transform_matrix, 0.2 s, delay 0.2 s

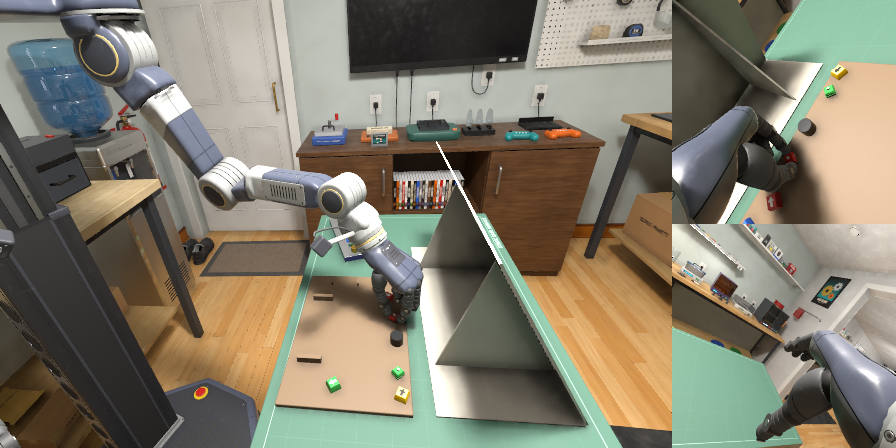R 485 -237 250, 64 -5 -77, 76 -6 64, 96, tips 15 -12 123, 21 106 124, 4 106 125, -13 107 122, -28 104 102. L 612 199 24, 0 0 -100, -98 19 0, 2, tips 15 -33 124, 16 -58 126, 6 -44 72, -10 -40 64, -21 -39 58. Base. Camera 734 -234 471, -40 77 -49, 90 43 -7
right matrix: 0.071 0.764 0.641 0.485 0.997 -0.055 -0.045 -0.237 0.001 0.643 -0.766 0.250; gripper: 0.096; thumb: 0.015 -0.012 0.123; index: 0.021 0.106 0.124; middle: 0.004 0.106 0.125; ring: -0.013 0.107 0.122; little: -0.028 0.104 0.102
left matrix: -0.189 -0.982 -0.001 0.612 -0.982 0.189 0.001 0.199 -0.001 0.001 -1.000 0.024; gripper: 0.002; thumb: 0.015 -0.033 0.124; index: 0.016 -0.058 0.126; middle: 0.006 -0.044 0.072; ring: -0.010 -0.040 0.064; little: -0.021 -0.039 0.058
base: 0.000 0.000 0.000

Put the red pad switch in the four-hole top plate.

right matrix: 0.071 0.764 0.641 0.485 0.997 -0.055 -0.045 -0.237 0.001 0.642 -0.766 0.250
left matrix: -0.189 -0.982 -0.003 0.612 -0.982 0.189 0.002 0.200 -0.001 0.003 -1.000 0.032; gripper: 0.000; thumb: 0.016 -0.042 0.122; index: 0.017 -0.050 0.123; middle: 0.007 -0.044 0.068; ring: -0.010 -0.040 0.060; little: -0.021 -0.040 0.054
